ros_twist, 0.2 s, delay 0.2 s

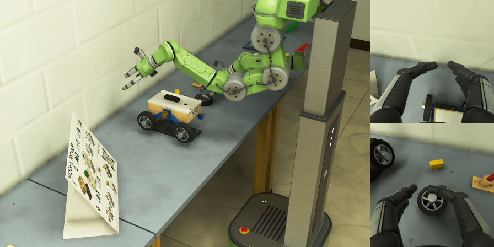R 476 -64 79, 72 26 -64, 34 -94 0, 19, tips 18 -37 147, 18 -3 139, -18 61 147, -18 -61 147. L 648 323 260, 76 10 -64, 13 -99 0, 19, tips 18 38 146, 18 2 139, -18 -61 146, -18 61 147. Base. Camera -595 1952 1293, 43 -73 -53, -86 -51 0

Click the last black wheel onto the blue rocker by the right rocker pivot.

right_twist: {linear: {x: 0.015, y: 0.005, z: -0.095}, angular: {x: 0.00, y: 0.00, z: 0.00}}
right_gripper: {position: 0.019}
right_thumb: {thumb_x: 0.000, thumb_y: 0.000, thumb_z: 0.000}
right_index: {index_x: 0.000, index_y: 0.000, index_z: 0.000}
right_middle: {middle_x: 0.000, middle_y: 0.000, middle_z: 0.000}
right_ring: {ring_x: 0.000, ring_y: 0.000, ring_z: 0.000}
left_twist: {linear: {x: 0.000, y: 0.000, z: 0.000}, angular: {x: 0.00, y: 0.00, z: 0.00}}
left_gripper: {position: 0.020}
left_thumb: {thumb_x: 0.000, thumb_y: 0.000, thumb_z: 0.000}
left_index: {index_x: 0.000, index_y: 0.000, index_z: 0.000}
left_middle: {middle_x: 0.000, middle_y: 0.000, middle_z: 0.000}
left_ring: {ring_x: 0.000, ring_y: 0.000, ring_z: 0.000}
cmd_vel: {linear: {x: 0.000, y: 0.000}, angular: {z: 0.00}}
